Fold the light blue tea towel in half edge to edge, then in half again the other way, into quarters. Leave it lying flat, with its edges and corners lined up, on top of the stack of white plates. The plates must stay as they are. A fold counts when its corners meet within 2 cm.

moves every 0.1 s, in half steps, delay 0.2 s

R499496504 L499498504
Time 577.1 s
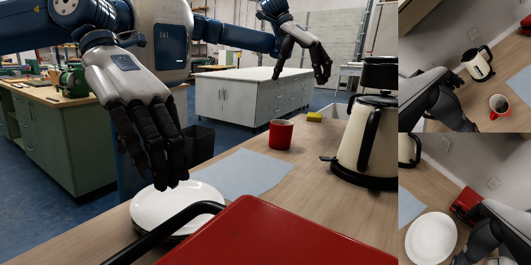C519 R478546353500600500575500433136t521485675i530648677m506649678r482650673l460647646e347500402 L588524474500600500426500567136t521516675i530351677m506351678r482350673l460353646e611498594

hold
Li501500500m501500500r500515502l500503502
R499498503 Li503500500m502500500r500559491l503534510
Li503500500m503500500r502584458l509576494
Lr504570425l510586454
Li501500500r503532434l506553435
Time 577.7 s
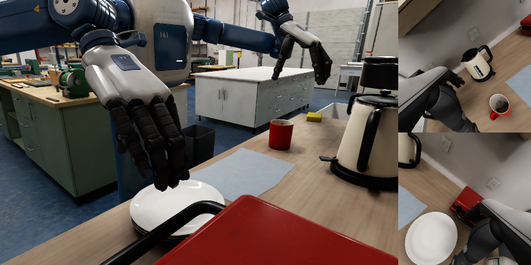C519 R478546353500600500575500433136t521485675i530648677m506649678r482650673l460647646e347500402 L588524474500600500426500567136t521516675i533352677m508351678r484427646l467413650e611498594

Ll502515451
Ll500498482
Lr500500498l501500495
Lr500499499l501500497
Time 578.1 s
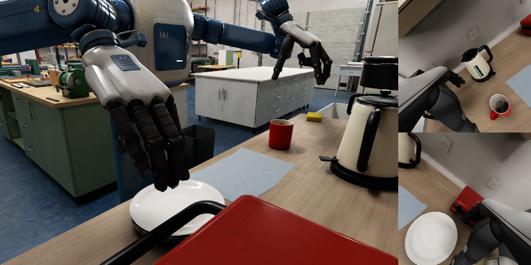C519 R478546353500600500575500433136t521485675i530648677m506649678r482650673l460647646e347500402 L588524474500600500426500567136t521516675i533352677m509351678r486444595l470446589e611498594

Ri501500500m501500500r500485502l500497502 Ll501500497
Ri503500500m502500500r501441491l502469509
Ri503500500m503500500r502416458l509424494 Ll500499498
Rr503430424l510414454
Rr502469435l506446436
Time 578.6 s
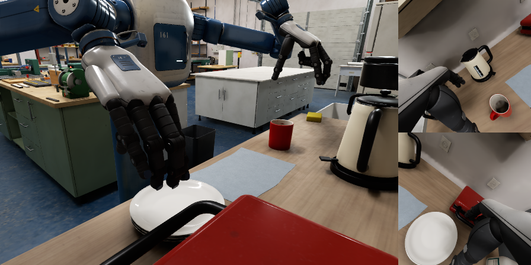C519 R478546353500600500575500433136t521485675i532648677m508649678r483588661l464609655e347500402 L588524474500600500426500567136t521516675i533352677m509351678r486443594l470446586e611498594

Rr501494470l501486452 Ll500499499
Ri501500500r501500497l500501478
Ri501498501r501500496l501501491 Li500502501
R506498513t500504501i500493501m500496500 L492500494t500496501i500507501m500504500l501500500
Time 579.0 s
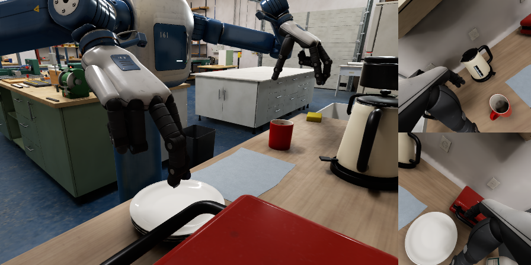C519 R478546353500600500575499433136t521484675i533648677m509649678r485556599l469555590e347500402 L588524474500600500426500567136t521516675i533352677m509351678r486443594l469444585e611498594

R519498523t500507502i500490501m500493500 L478500480t500493502i500510501m500507500
R526498533t500509501i500489500m500490500 L468502469t500491501i500511500m500510500
R529502535t500510501i500491500m500490500 L464506464t500490500i500509499m500511500
R529502536t500511500i500490500m500489500 L464510464t500489500i500510500m500511500
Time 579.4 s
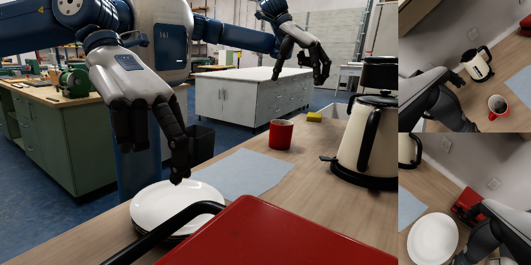C519 R480546355501600500574499433131t521489677i533639678m509644678r486557594l470555585e350504401 L586524471500600500426500567131t522511677i533361678m509356678r486443594l470444585e611499588

R532504538t500510500i500490500m500489500 L465510466t500490500i501510500m500511500
R532504538t500509500i500489500m500489500 L463510466t500490500i501510500m500510500
R531504540t500509500i500490500m500489500 L461512467t500489500i500510500m500511500e491508448
R533506541t500509500i500489500m500489500 L460516463t500489500i500511500m500511500e491508448
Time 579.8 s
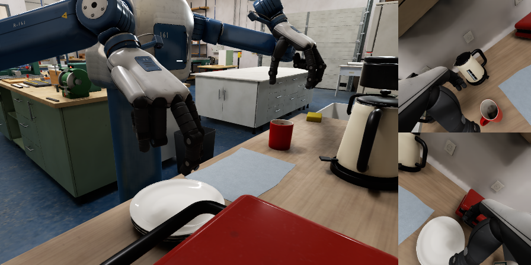C519 R487548362501600500574499433103t522503677i533626678m509630678r486557594l470555585e356512400 L578527463500600500426500567104t522497677i534374678m509371678r486443594l470444585e609501576

R533508541t500509500i500489500m500489500 L461518461497500499500t500489500i500511500m500511500
R536512543t500509500i500489500m500489500 L458526457t500490500i500511500m500511500
R538514542t500509500i500495500m500490500 L455530454t500490500i500505500m500511500
R538518544t500509500i500495500m500495500 L452534453t500490500i500505500m500505500
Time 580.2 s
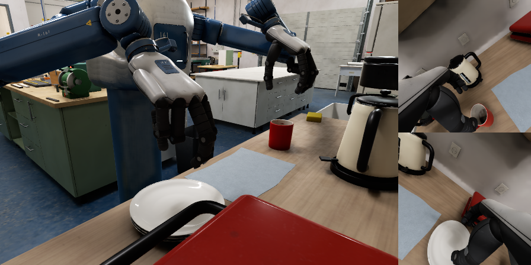C519 R494550372501600500574499433075t522515677i533610678m509614678r486557594l470555585e363519399 L569532453500600500426500567073t522482677i534390678m509386678r486443594l470444585e606503565

R538520544t500509500m500495500 L453538455t500497500i500504500m500505500
R536520545t500502499i500496499r500500499 L457542460t500497500e477520453
R534520543t501512498i500491499m500491498r500501496l500501497 L460544465m500502500
R532522538t500501500i500499500m500498500r499500500l500501500 L469544471t500488498i499505499m500505499r500500497l500500497
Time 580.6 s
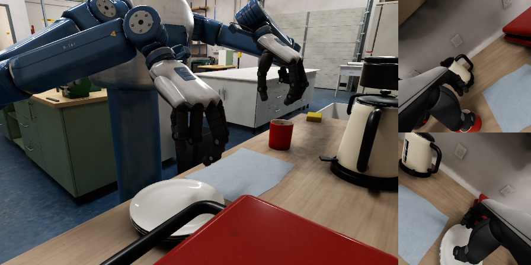C519 R502555380500600500574500433059t522525677i533605678m508606678r486557594l470555585e372527400 L560540442500600500426500567059t522475677i534395678m509394678r486443594l470444585e601508553

R529522535t500503500i500499500m500498500l500500501 L476546479t500498500i500499500m500501500r500501500l500500499
R526522531t499498501i500504501m500503501r500500502 L482546485i500499500l500500501
R523522530499502498500 L485548488r500500502
R522522528i500502500 L486552490l500500501
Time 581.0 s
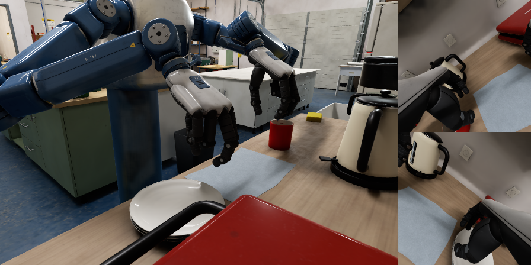C519 R509560387500600500574500433053t522529677i533602678m509603678r486557594l469555585e379534401 L554550437500600500426500567053t522470677i533396678m509396678r486444593l470444584e597513547

R520524527 L489554491e488524496
R518524521 L492558494e490524501
R515526520 L495560498e489528504
R512518515 L496546501
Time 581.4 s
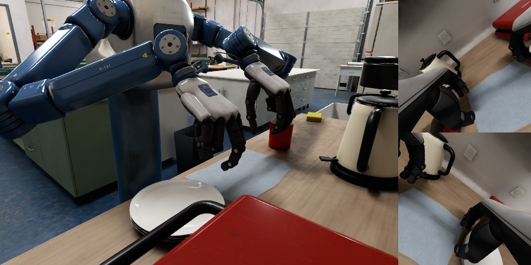C519 R513565392501600500574499432055t521528677i533604678m509604678r486557594l469555585e383539403 L552562434500600500426500567054t522472677i533396678m509396678r486443594l469444585e595519546

hold
R501498504 L499500504
R499498504 L499496504499500498500
hold
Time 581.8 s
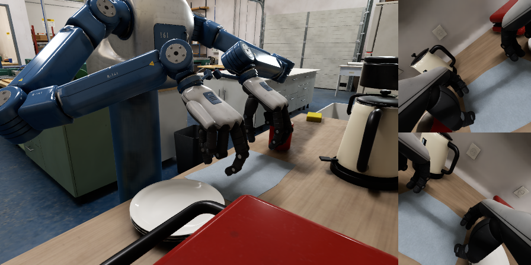C519 R515568393501600500574499433055t521528677i533604678m509604678r486557594l469555585e384540404 L551568433500600500426500567054t522472677i533396678m509396678r486443594l469444585e594522547

hold
hold
hold
R499494504 L499494504
hold
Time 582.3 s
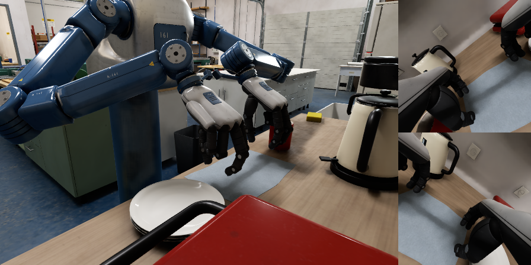C519 R515568394501600500574499433055t521528677i533604678m509604678r486557594l469555585e384541404 L551568434501600500426501567054t522472677i533396678m509396678r486443594l469444585e594522547

hold
hold
hold
Re513524514
Re521546529
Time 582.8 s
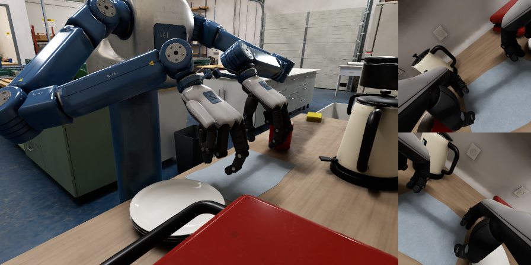C519 R515568394501600500574499433055t521528677i533604678m509604678r486557594l469555585e384541404 L551568434501600500426501567054t522472677i533396678m509396678r486443594l469444585e594522547

R500498506e526556538
Re528554539
Re531554540
Re533554541
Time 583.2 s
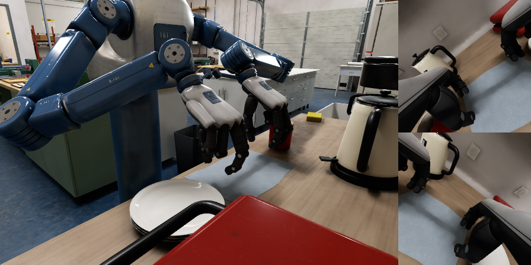C519 R515568394501600500574499433055t521528677i533604678m509604678r486557594l469555585e387551411 L551568434501600500426501567054t522472677i533396678m509396678r486443594l469444585e594521547

Re535550541
hold
Re514512510
hold
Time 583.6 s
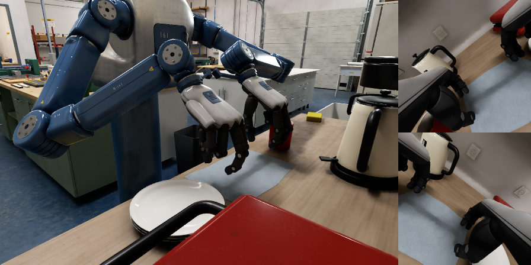C519 R515568394501600500574499433055t521528677i533604678m509604678r486557594l469555585e392560418 L551568434501600500426501567054t522472677i533396678m509396678r486443594l469444585e594522547

hold
R499524504 L501526502500502500500
R500550506498502501500 L503552501
R501556508 L503556501
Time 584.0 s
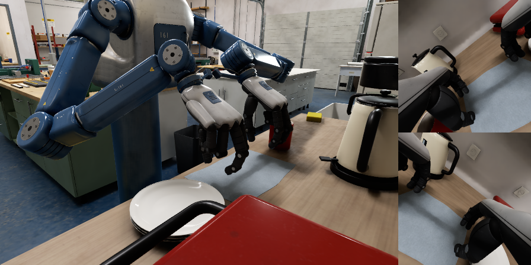C519 R515569394501600500574499432055t521528677i533604678m509605678r486557594l469555585e392561419 L551569434501600500426501568055t522472677i533396678m509396678r486443594l469444585e594522547

R499542504 L501540502498502501500e495516510
R499528503 L499528504e498508507
R499518504500500500500 L499518504
R499508504 L499508504
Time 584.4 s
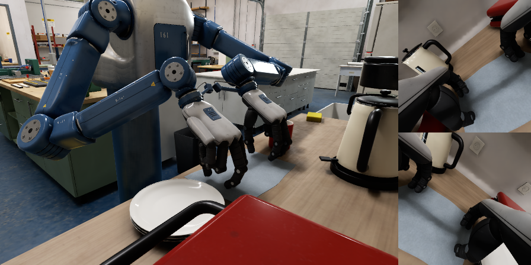C519 R515580394501600499573499432055t521528677i533604678m509605678r486557594l469555585e389563423 L552580434501600500427501569055t522472677i533396678m509396678r486443594l469444585e592526550

hold
hold
R501508502 L501508502
R501514502 L501514502t499500500
R499516503 L499516503m501499500
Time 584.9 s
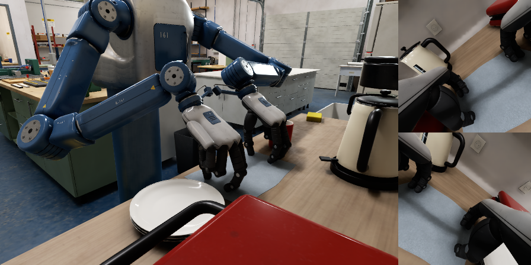C519 R515580395501600500573499432055t521528677i533604678m509604678r486557594l469555585e389563424 L552581433500600499427501569055t521472677i533396678m509396678r486443594l469444585e592527550

hold
Rt501499500m501500500
Lm500499501
Rt500502500i500499500m500499500 Lt500499500i500501500m500501501
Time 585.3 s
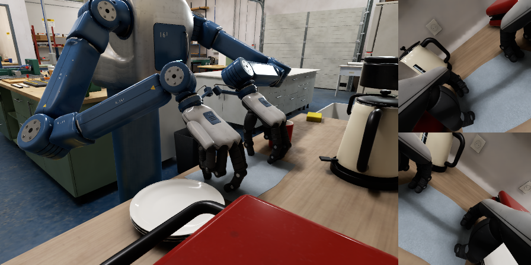C519 R515581395501600500573499432055t521528677i534604678m509604678r486557594l469555585e389563424 L552581433500600499427500568054t521472677i533396678m509396677r486443594l469444585e592527550

Rt500505500i500496500m500496500 Lt500495500i500504500m500504500
hold
Rm500496500 Li500504500m500504500
Rt500505500i500495500m500496500 Lt501495500i500504500m500504500
Rm500496500 Lt501495500i500504500m500504500
